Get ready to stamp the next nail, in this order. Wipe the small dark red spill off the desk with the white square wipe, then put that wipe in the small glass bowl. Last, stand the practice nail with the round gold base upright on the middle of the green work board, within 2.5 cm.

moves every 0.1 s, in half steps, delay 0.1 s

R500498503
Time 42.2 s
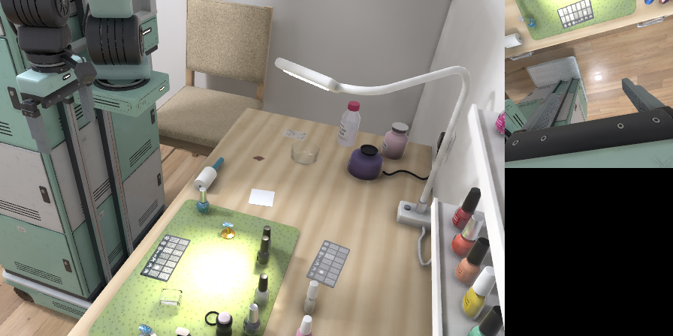C536 R421607409500600500467500406110e422498478

R510506507500502500500
R524516515500504500500
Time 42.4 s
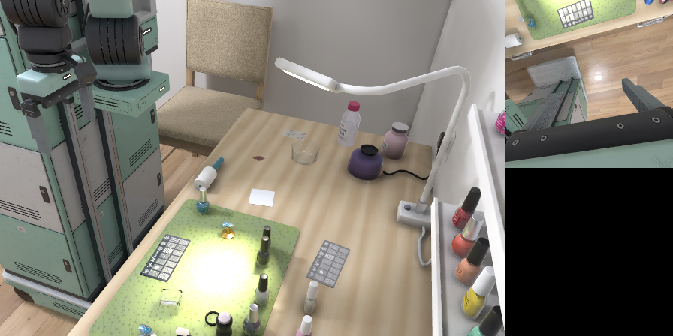C536 R421607409500600500467500406110e422498479

R545530525500508500500
R565542533500514500490
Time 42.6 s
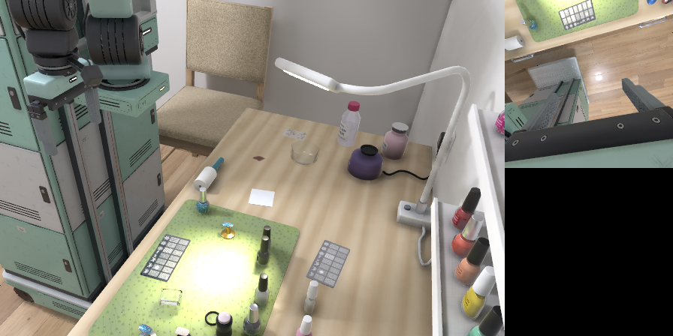C536 R424609411500600500465500406110e423498478

R580552542500518500500
R588556547500522500489
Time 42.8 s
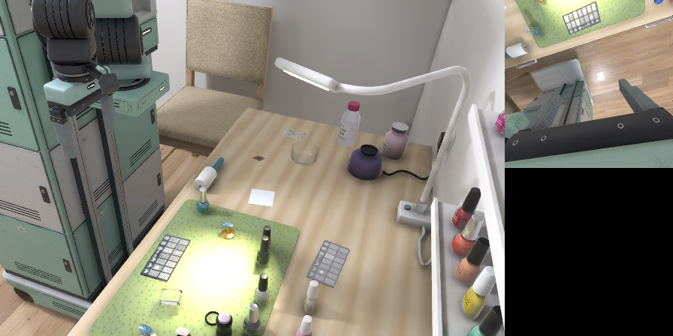C536 R431614414500600500461500408100e424498478

R592558549500526500500
R591558547499530499487
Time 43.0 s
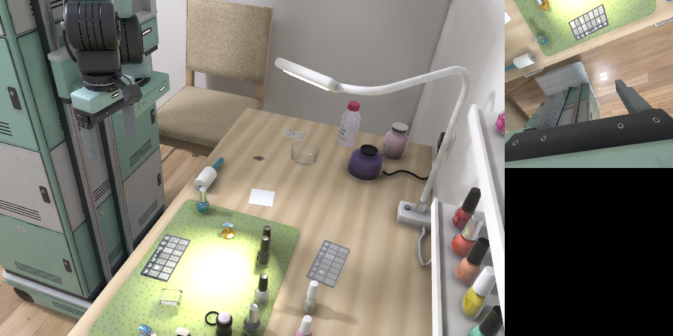C536 R440620418499600500454500411089e426499476

R592560546499532499500
R592560549499532499487
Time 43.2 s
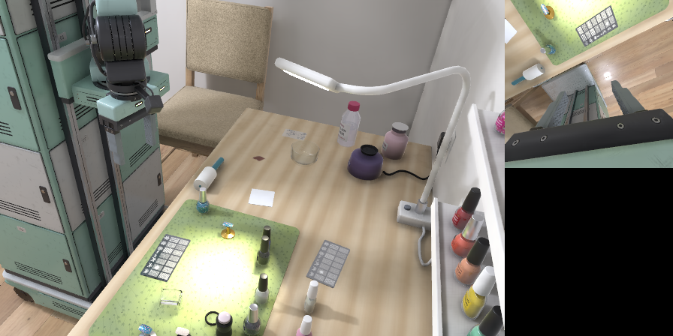C536 R449626423499600500445499417076e430500474

R592558549501532499500
R592558549501534499489
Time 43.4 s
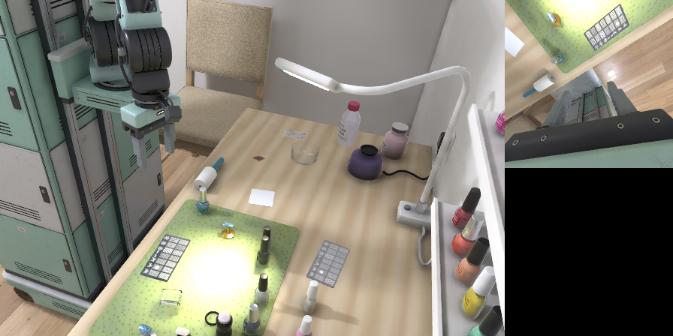C536 R458632427499600500436499423063e435501470

R591560547501534499500
R591560547499532499490
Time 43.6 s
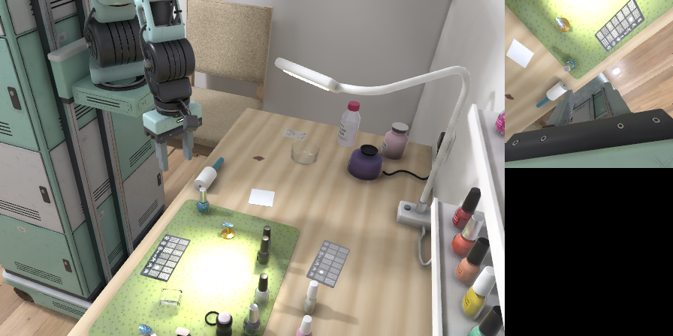C536 R467638432500600500428500431052e441504466

R591558547499530499500
R592558546499528499494
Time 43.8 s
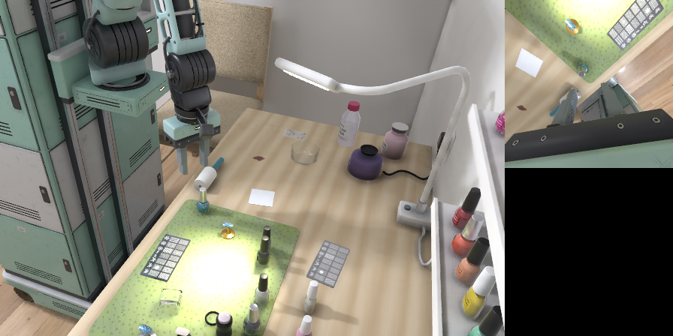C536 R476644436500600500421500439042e450507464

R591558545501524499500
R592558546501522499500
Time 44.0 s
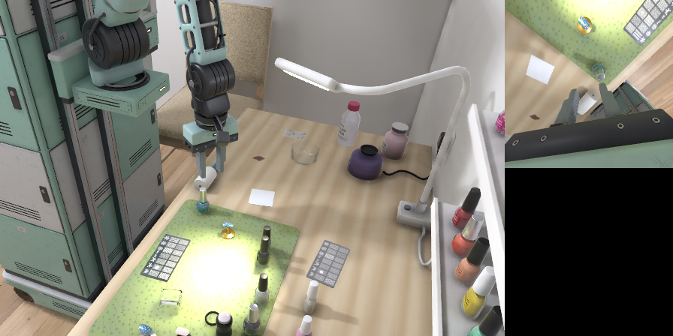C536 R485650440500600500415500447036e460511464

R589556543500518500500
R591556539499512499500
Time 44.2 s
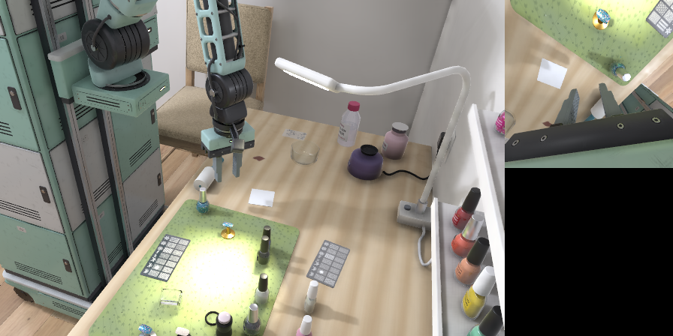C536 R494656445500600501412500453036e469516464

R582550530
R572544523
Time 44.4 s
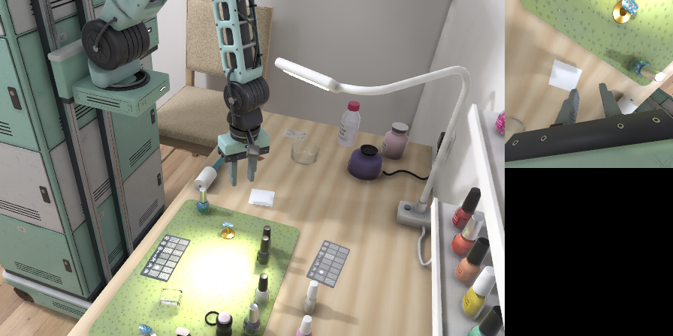C536 R503661448500600500410500456036e478521466

R557534514
R545524505
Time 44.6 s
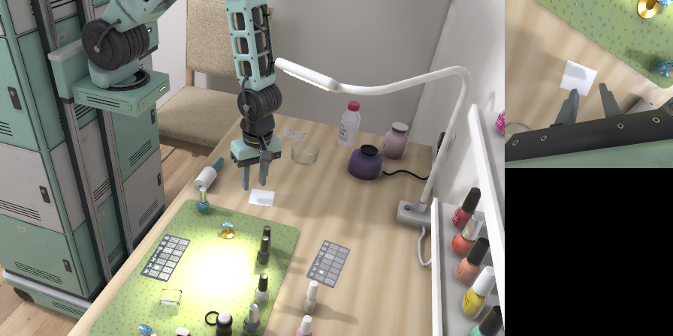C536 R510665450500600500410500456036e484526467

R528514500
hold
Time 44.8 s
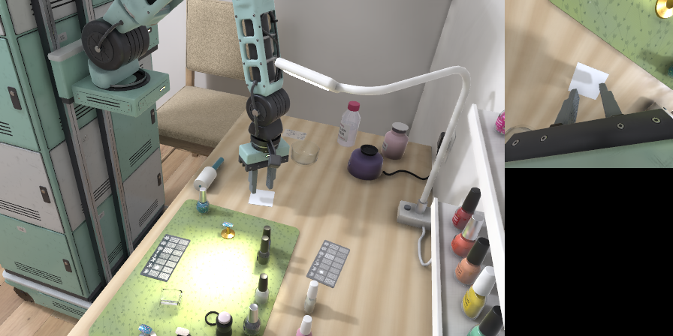C536 R514668450500600500410500456036e487529468

hold
R499498501
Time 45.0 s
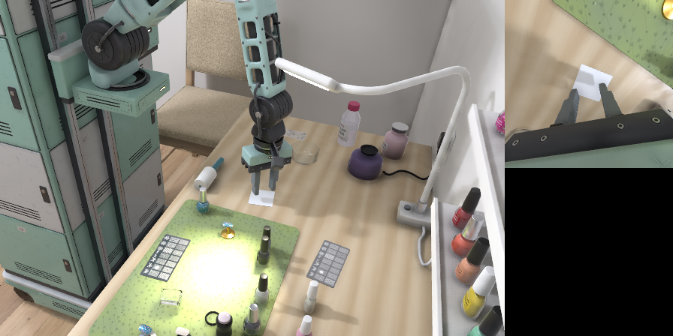C536 R515668450500600500410500456036e489530468

hold
hold
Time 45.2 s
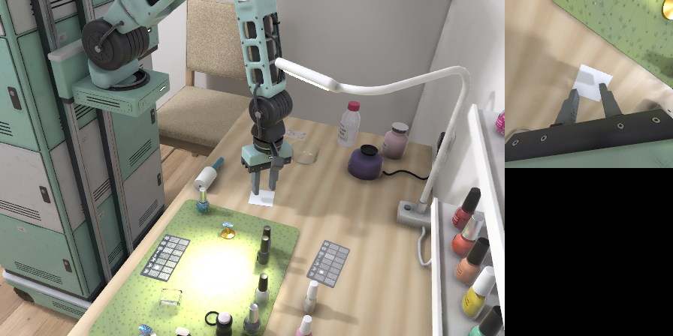C536 R515668450500600500410500456036e488530468

hold
R499496501
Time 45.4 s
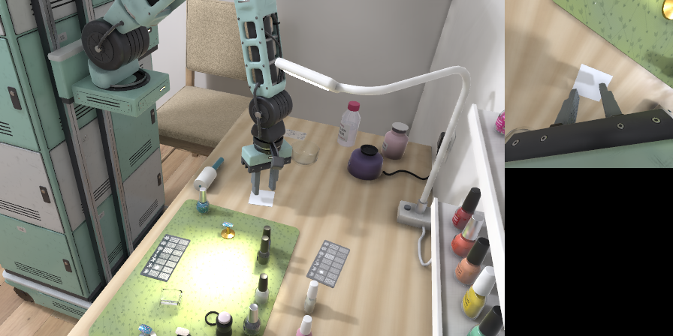C536 R515668450500600500410500456036e488530467

hold
R497496503
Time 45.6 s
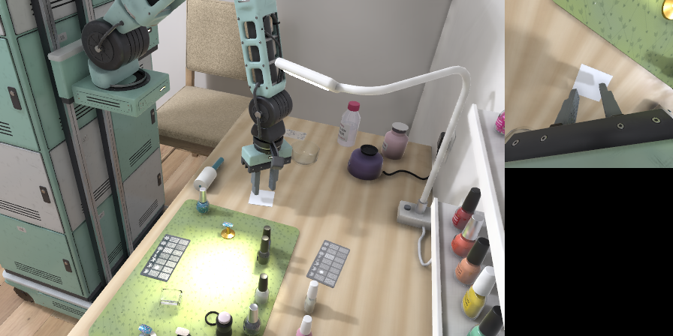C536 R515668450500600500410500456036e488530468

hold
hold
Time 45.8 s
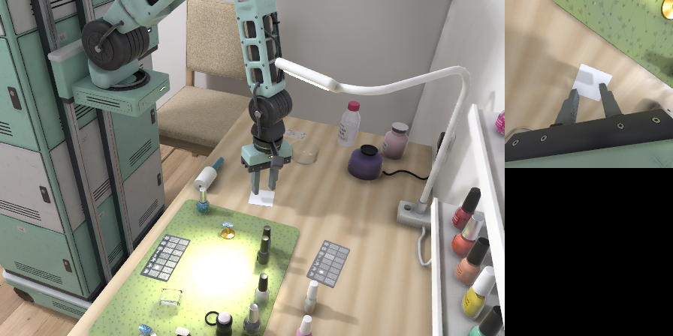C536 R515668450500600500410500456036e488530468

hold
R500504500500494500500
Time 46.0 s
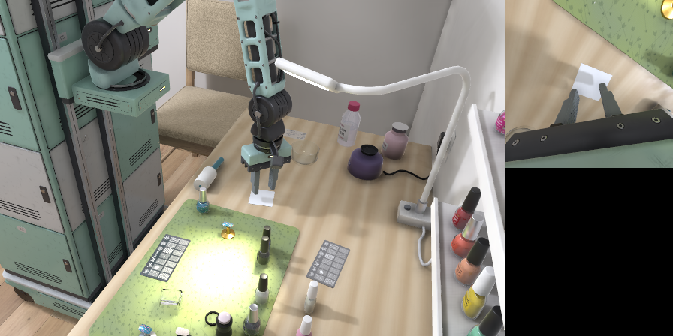C536 R515668450500600500410500456036e488530468

R500512497500484500500
R500520494500480500500
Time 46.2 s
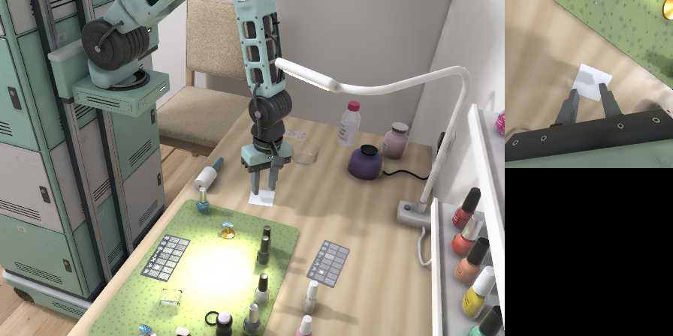C536 R515669450500600500411500454036e488530467

R500520497500480500500
R500516500500486500500
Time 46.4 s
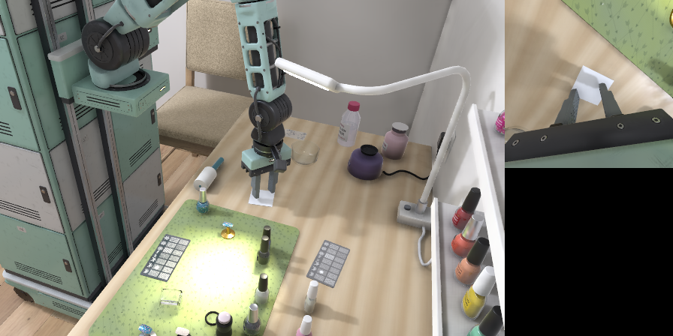C536 R515671449500600500415500448036e489532466

R499510501
R497508500
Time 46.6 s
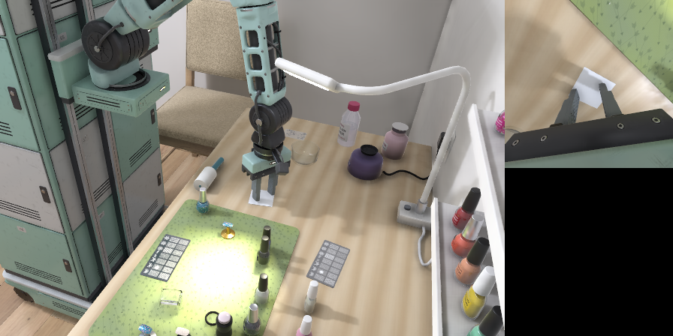C536 R515672449500600500417500444036e490533465

R499506501
hold
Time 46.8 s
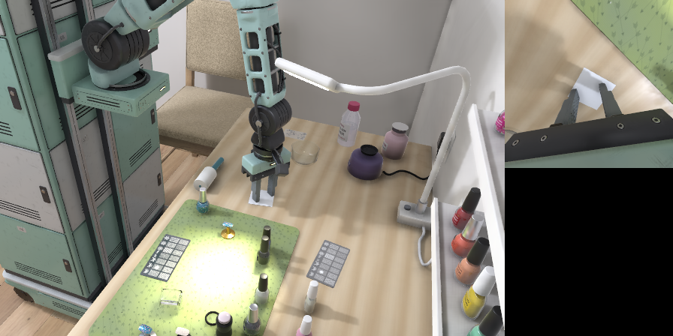C536 R515673449500600500417500444036e490534464

hold
R499500501
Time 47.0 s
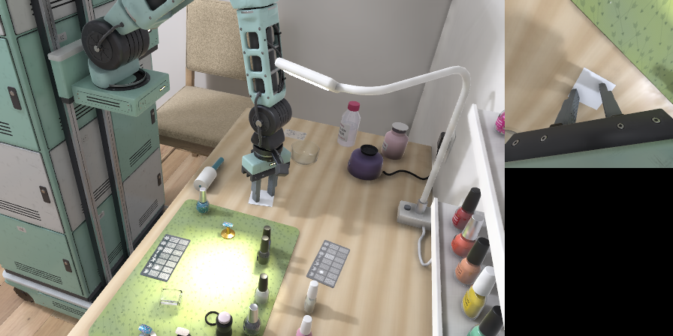C536 R515673449500600500417500444036e490534464

R499502501500500500490
R499502501500500500490
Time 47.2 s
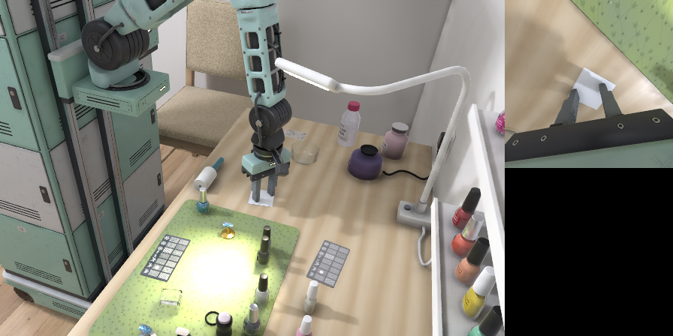C536 R515673449500600500417500444036e490534464

R499502501500500500490
hold
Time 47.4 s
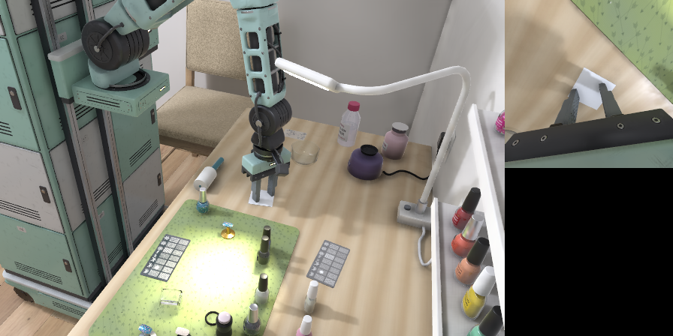C536 R515673449500600500417500444036e490534464

R499502501500500500490
R499502501500500500490
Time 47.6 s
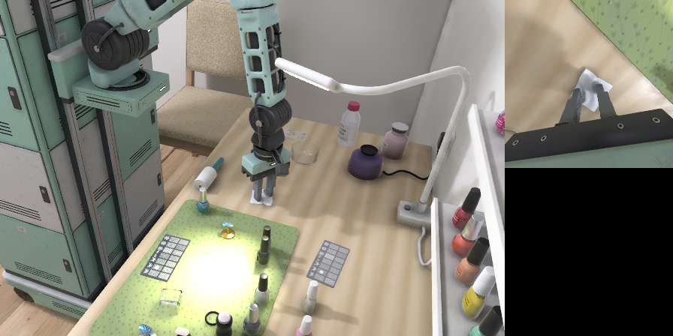C536 R515673449500600500417500444026e490534464

R499502501500500500490
hold
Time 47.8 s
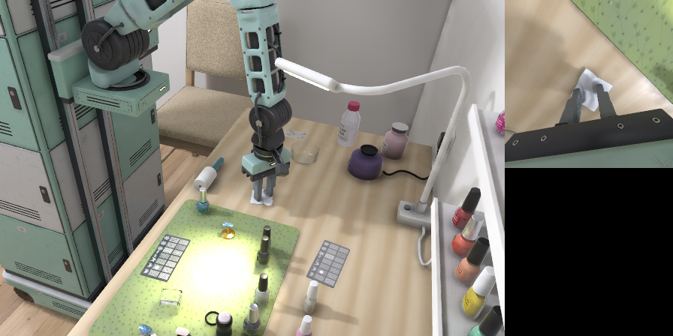C536 R515673449500600500417500444025e490534464

R499502501500500500492
R499502501500502500492
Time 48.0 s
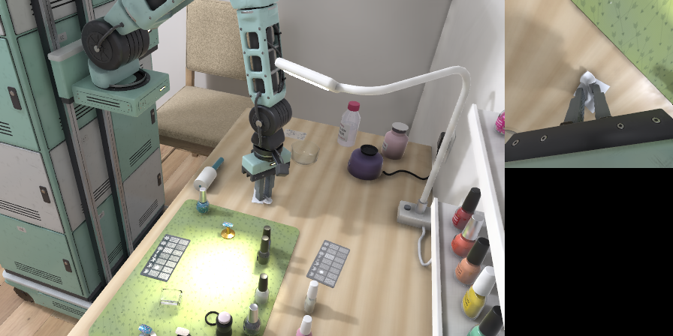C536 R515673449500600500417500444016e490534464

R499502501500502500492
hold
